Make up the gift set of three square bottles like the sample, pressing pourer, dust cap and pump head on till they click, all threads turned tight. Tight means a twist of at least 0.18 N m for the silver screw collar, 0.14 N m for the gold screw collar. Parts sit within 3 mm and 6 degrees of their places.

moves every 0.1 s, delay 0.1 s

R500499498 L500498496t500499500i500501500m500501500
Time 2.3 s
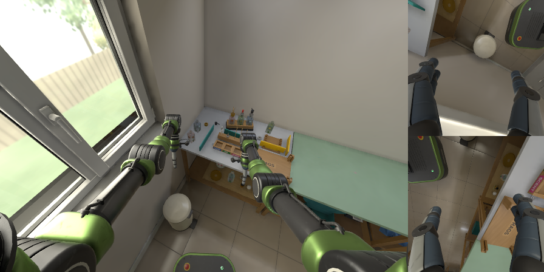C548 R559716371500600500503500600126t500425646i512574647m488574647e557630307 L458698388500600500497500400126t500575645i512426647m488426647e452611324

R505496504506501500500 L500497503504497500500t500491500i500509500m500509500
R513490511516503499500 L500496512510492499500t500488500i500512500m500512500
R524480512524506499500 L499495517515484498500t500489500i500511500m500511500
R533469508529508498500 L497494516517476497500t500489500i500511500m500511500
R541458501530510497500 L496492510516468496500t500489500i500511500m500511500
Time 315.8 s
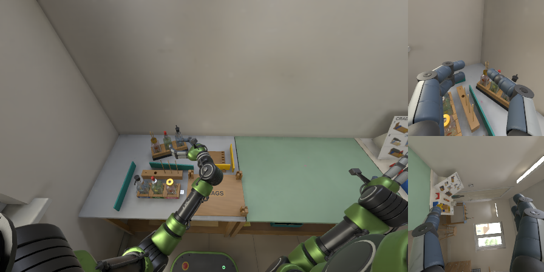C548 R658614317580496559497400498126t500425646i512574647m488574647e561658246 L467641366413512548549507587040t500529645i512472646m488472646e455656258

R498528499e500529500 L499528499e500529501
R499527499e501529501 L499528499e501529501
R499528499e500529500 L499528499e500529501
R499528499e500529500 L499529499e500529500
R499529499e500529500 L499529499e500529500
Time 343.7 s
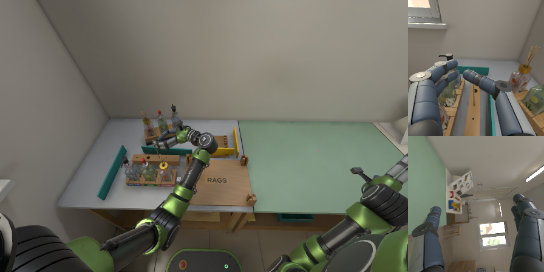C548 R658612317580496559497400498126t500425646i512574647m488574647e562656247 L448634369401511497498507600011t500487633i512459647m488459647e464648280

L499512500
hold
hold
hold
hold
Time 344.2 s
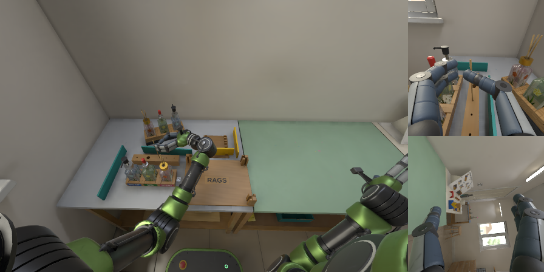C548 R658612317580496559497400498126t500425646i512574647m488574647e562656247 L447639370401512499500508600011t500487633i512459647m488459647e463649279

L494500501501500501500
L489500503502500501500
L485501505
L484501506501500501500
L485501505
L487501503
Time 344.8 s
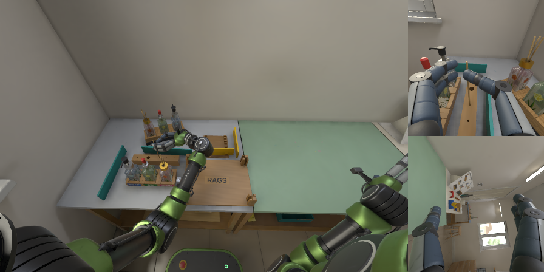C548 R658612317580496559497400498126t500425646i512574647m488574647e562656247 L443640372401511499499506600011t500487633i512459647m488459647e462649279

L491501501
L494500499
hold
hold
hold
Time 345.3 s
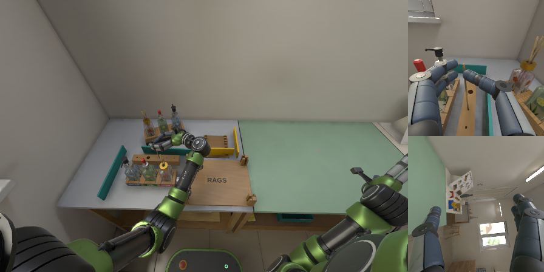C548 R658612317580496559497400498126t500425646i512574647m488574647e562656247 L441640372401510499499506600011t500487633i512459647m488459647e461649278

hold
L499499500500500499500
L498500500
L498499500500500498500
L498500499
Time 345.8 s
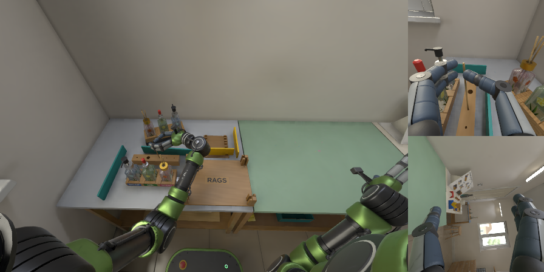C548 R658612317580496559497400498126t500425646i512574647m488574647e562656247 L441640373401511499499506600011t500487633i512459647m488459647e461649279

hold
hold
Lt500501500i500508500m500507500
L499499499i500504501m500504501
Li500504501m500504501
Li500504501m500504501
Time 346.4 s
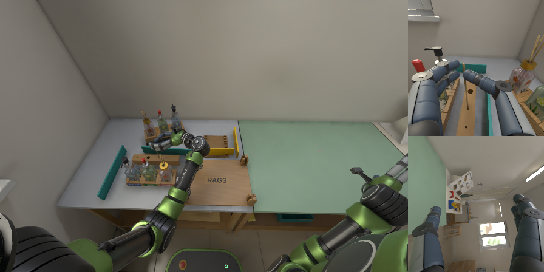C548 R658612317580496559497400498126t500425646i512574647m488574647e562656247 L440640373401512499500506600008t500488633i512463647m488463647e460649279

Li500505501m500504501
Li500505501m500505501
Li500506500m500505500
Li500506500m500506500
Li500506500m500506500
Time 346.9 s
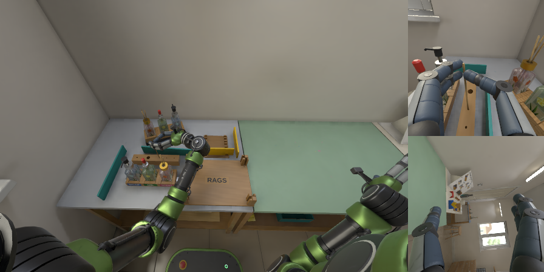C548 R658612317580496559497400498126t500425646i512574647m488574647e562656247 L440640373401512499500506600002t500488633i512469649m488468648e460649279

Li500506500m500506500
Li500506500m500506500
Li500506499m500506499
Lt500500499i500507498m500506499
Li500508498m500507499
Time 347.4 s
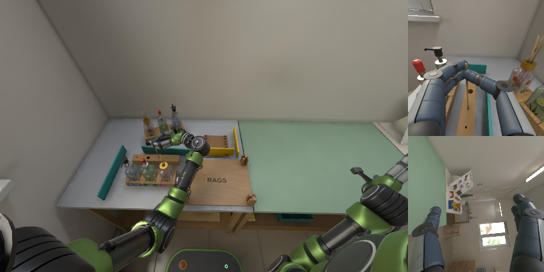C548 R658612317580496559497400498126t500425646i512574647m488574647e562656247 L440640373401512499500506600000t500488634i512477649m488476648e460649279

hold
Lt500498498i500506499m500505499
L499498499t500497498i500504499
L498489499t500496498
L498478499499500500500t500497499
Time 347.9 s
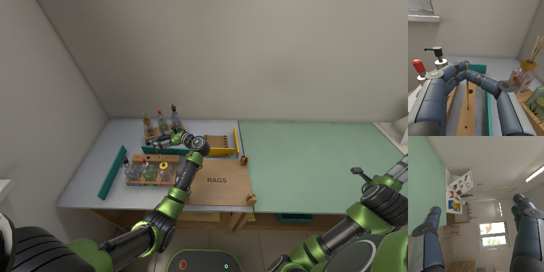C548 R658612317580496559497400498126t500425646i512574647m488574647e562656247 L440640373401512499500506600000t500490633i512480648m488478648e460649279

L498468499
L499464500499501500500
L505461504500507500500
L512459511500515500500
L524459520500528500500
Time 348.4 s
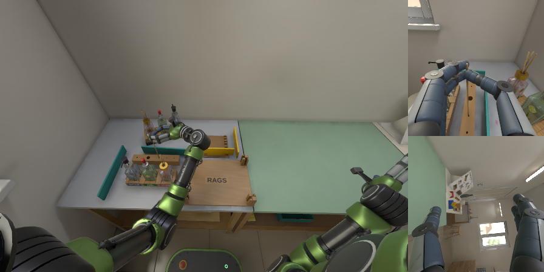C548 R658612317580496559497400498126t500425646i512574647m488574647e562656247 L441628373401512502503507600000t500489634i512479648m488478649e461648280

L532460528500537500500
L536465531500542501500
L535470530501542501500
L529477525501536501500
L522483519501528500500
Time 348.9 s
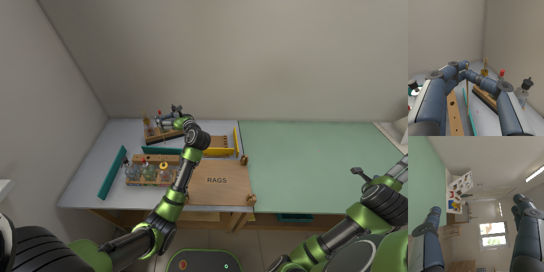C548 R658612317580496559497400498126t500425646i512574647m488574647e562656247 L453614386413512548549508587000t500489634i512479648m488478649e461650277

L513490511501517500500
hold
hold
L500499500
L499499500500501500500
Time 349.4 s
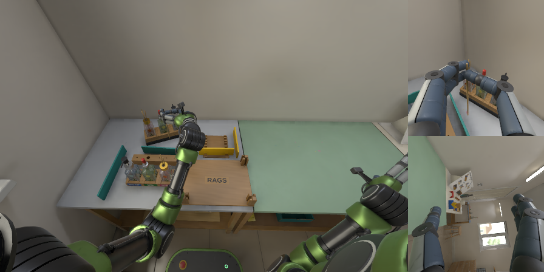C548 R658612317580496559497400498126t500425646i512574647m488574647e562656247 L458611390424512564565507576000t500489634i512479648m488478649e459650275

hold
hold
hold
L499491499
L499483499
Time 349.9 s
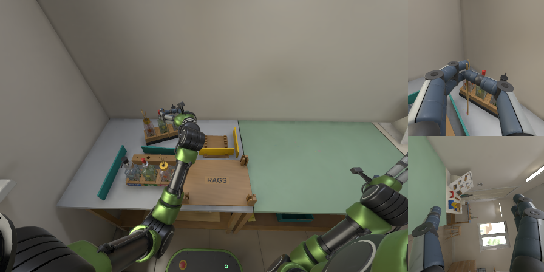C548 R658612317580496559497400498126t500425646i512574647m488574647e562656247 L458611390424512564565507576000t500489634i512479648m488478649e459650275

L499477499
L499478499
L499485499
hold
hold
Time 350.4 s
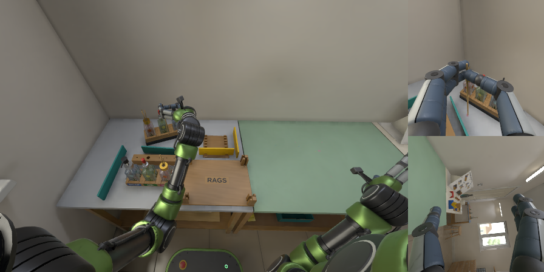C548 R658612317580496559497400498126t500425646i512574647m488574647e562656247 L458604390424512564565507576000t500489634i512479648m488478649e460649279

hold
hold
B499500500
B491500500
L499499498 B477500500
B461500500
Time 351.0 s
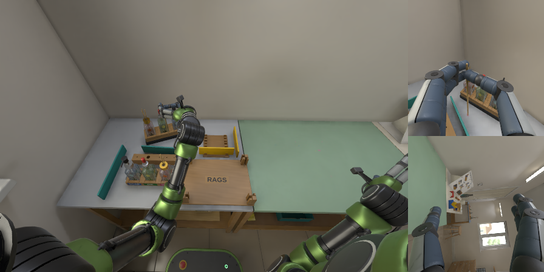C548 R658613317580497559497400498126t500425646i512574647m488574647e562656246 L458604390424512564565508576000t500489634i512479648m488478649e461649279

B449500500
B443500500
B446499500
B455499500
B470500500
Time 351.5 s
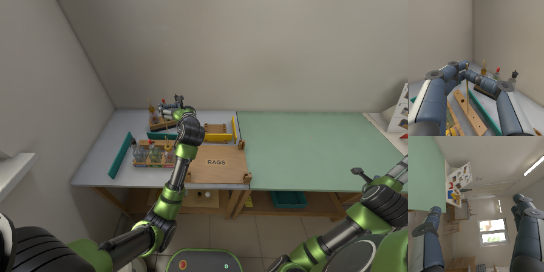C548 R659612318581496559497400497126t500425646i512574647m488574647e562656251 L458603391424511564565507576000t500489634i512479648m488478649e461649283

B486500500
hold
hold
hold
hold
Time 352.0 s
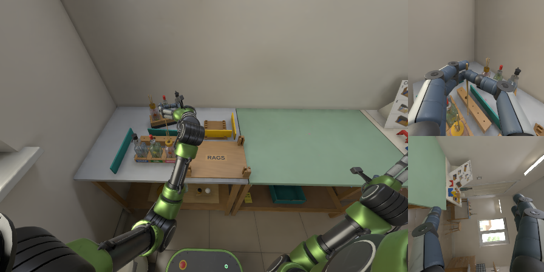C548 R658613317580496559497400498126t500425646i512574647m488574647e562656246 L458604390424512564565507576000t500489634i512479648m488478649e461649278

hold
hold
hold
hold
hold
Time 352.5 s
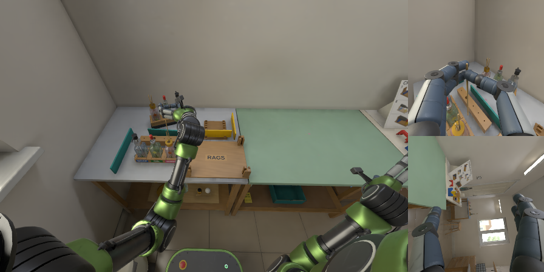C548 R658612317580496559497400498126t500425646i512574647m488574647e562656247 L458604390424512564565507576000t500489634i512479648m488478649e461649279

hold
hold
L499483498
L499465498500501500500
L499447495500505500500
L498440491500510499500
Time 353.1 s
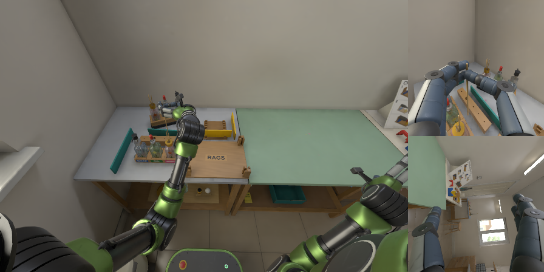C548 R658612317580496559497400498126t500425646i512574647m488574647e562656247 L458600390424512564565507575000t500489634i512479648m488478649e462648281

L497446482500519499500
L496458474501529498500
L495476466501537499500
L495493463502541499500
L496513464502539499500
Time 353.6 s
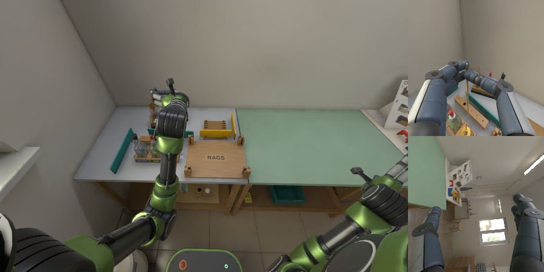C548 R658613317580496559497400498126t500425646i512574647m488574647e562656247 L458583385440513579580506560000t500489634i512479648m488478649e459646285

L497530469502534499500
L498545478501524499500
L498552486501515499500
L499549493
L499540496500503499500
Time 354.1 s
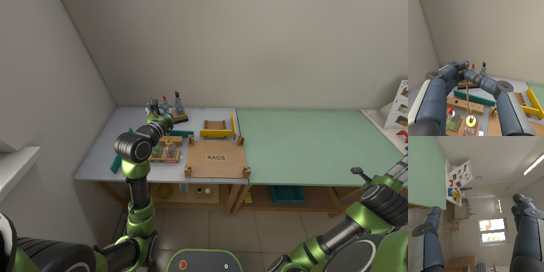C548 R658612317580496559497400498126t500425646i512574647m488574647e563656247 L458592374482512598598505517000t500489634i512479648m488478649e447654266

L499526498
hold
hold
hold
hold
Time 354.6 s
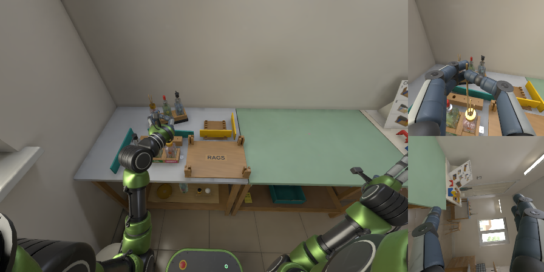C548 R658612317580496559497400498126t500425646i512574647m488574647e563656247 L458603374485512598599504515000t500489634i512479648m488478649e446656255

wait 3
L500499499
hold
hold
L503503503
L505508507
L504514507
L502520505499500500500
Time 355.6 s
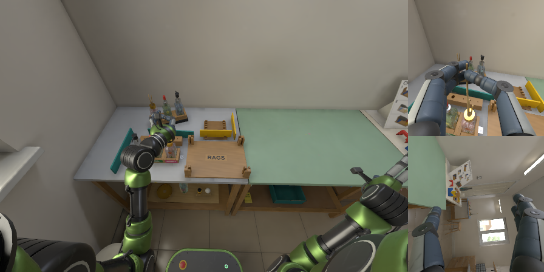C548 R658612317580496559497400498126t500425646i512574647m488574647e563656247 L459604375485512598599504515000t500489634i512479648m488478649e446656255

L499524503498500499500
L497526503497500498500
L495527502497500496500
L495529501497500496500
L495530499498500496500
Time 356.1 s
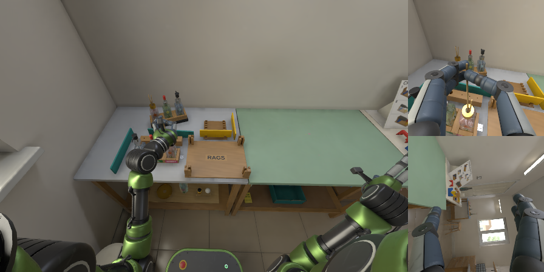C548 R658612317580496559497400498126t500425646i512574647m488574647e563656247 L459614377485515598599502515000t500489634i512479648m488478649e445656251

L496529497500500496500
L497528496501500496500
L498525496502500497500
L499524496503500498500
L500522496
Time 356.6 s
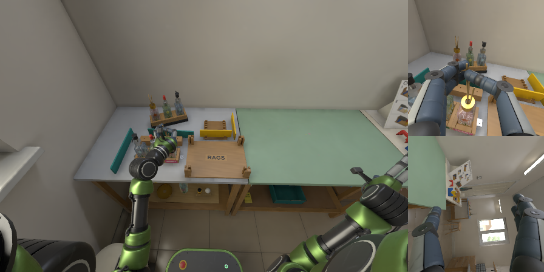C548 R658612317580496559497400498126t500425646i512574647m488574647e563656247 L458625376486516598599497515000t500489634i512479648m488478649e445657243

L501521496503500500500
L501519497503500500500
L501517497503500501500
L501516497503500501500
L501515498
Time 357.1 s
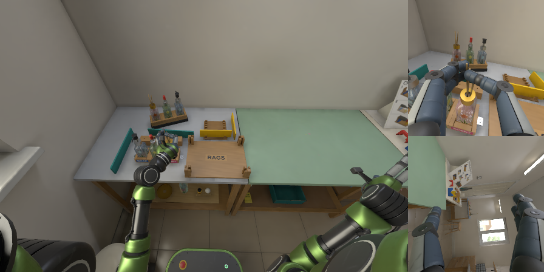C548 R658612318580496559497400498126t500425646i512574647m488574647e563656247 L458633375486512598599497514000t500489634i512479648m488478649e445656237

L501513498501500501500
L501509499501500501500
hold
hold
hold
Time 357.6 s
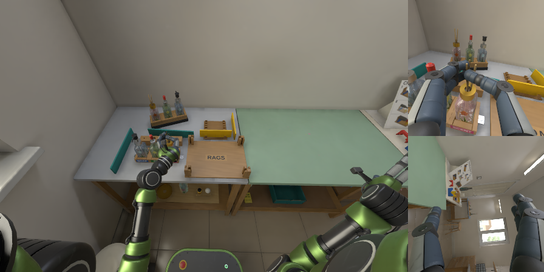C548 R658612318580496559497400498126t500425646i512574647m488574647e563656247 L459637375486510598599498514000t500489634i512479648m488478649e445656235

hold
Lt500501500i500497500m500497500
Lt500501500i500496501m500495501
Lt500500501i500495501m500495501
Lt500499500i500496500m500495500
Lt500499500m500498500
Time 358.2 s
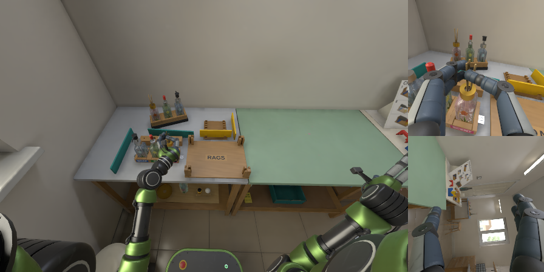C548 R658612318580496559497400498126t500425646i512574647m488574647e563656247 L459637375486510598599498514000t500490634i512475649m488474649e445656235

Li500498499m500498499
Li500498499m500498499
hold
Li500498499m500498499
Li500498499m500498499
Li500498499
Li500497500m500497500
Li500496500m500497500
Li500496500m500497500
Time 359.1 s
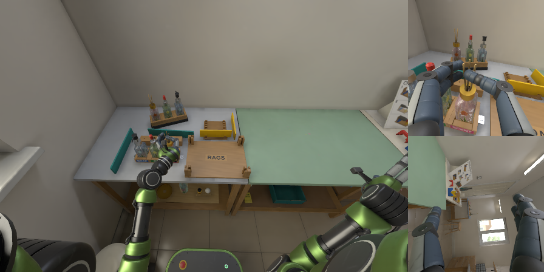C548 R658612318580496559497400498126t500425646i512574647m488574647e563656247 L459637375486510598599498514003t500489634i512470647m488468647e445656235

L499498499i500494500m500495500
L499491496i500494500m500495500
L499482494i500494500m500495499
L499475494i500495499m500496499
L499471496
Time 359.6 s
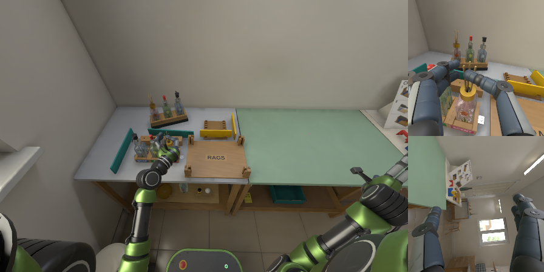C548 R658612318580496559497400498126t500425646i512574647m488574647e563656247 L459636375486510598599498514009t500489634i512463647m488463647e445656235

L499468498i500498500m500498500
L499466498
L499469494
L499475490
L499483490
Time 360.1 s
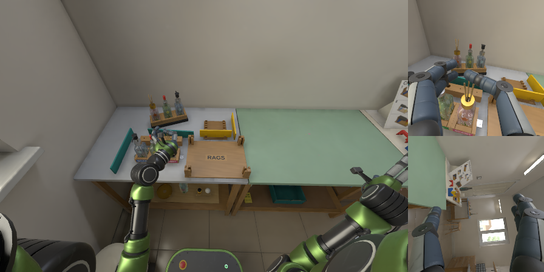C548 R658612318580496559497400498126t500425646i512574647m488574647e563656247 L459624373486510598599498514013t500489634i512459647m488459647e445656238

hold
hold
hold
hold
L499493492t500517507i500513500m500513500
L499487485t500545512i500508500m500508500
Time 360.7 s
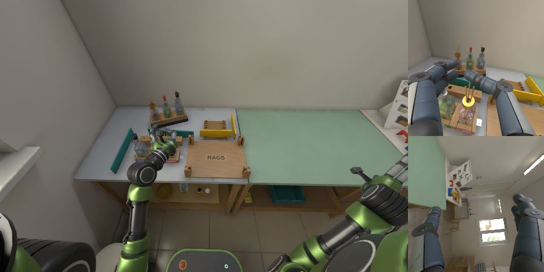C548 R658612318580496559497400498126t500425646i512574647m488574647e563656247 L458620371486510598599498514013t500489634i512459647m488459647e445656238

L499481478
L499479475
L498480477500499500500
L498484481
L499489488
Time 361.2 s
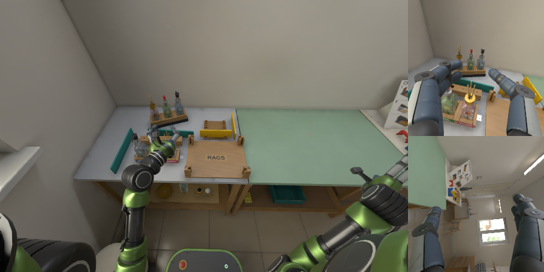C548 R658612318580496559497400498126t500425646i512574647m488574647e563656247 L458613364486510598599498515049t500533646i512467647m488467647e445656235

Lt500501500
hold
hold
hold
hold
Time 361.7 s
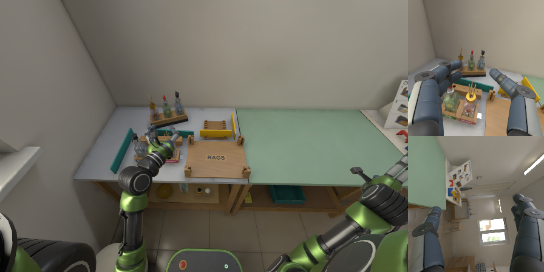C548 R658612318580496559497400498126t500425646i512574647m488574647e563656247 L458611361485510598599498515050t500534646i512467647m488467647e444656234

hold
hold
hold
hold
hold
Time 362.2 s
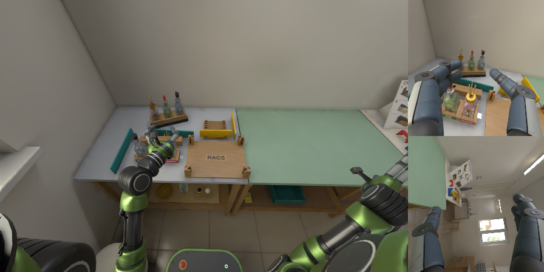C548 R658612318580496559497400498126t500425646i512574647m488574647e563656247 L458611362485510598599498515050t500534646i512467647m488467647e444656234

done
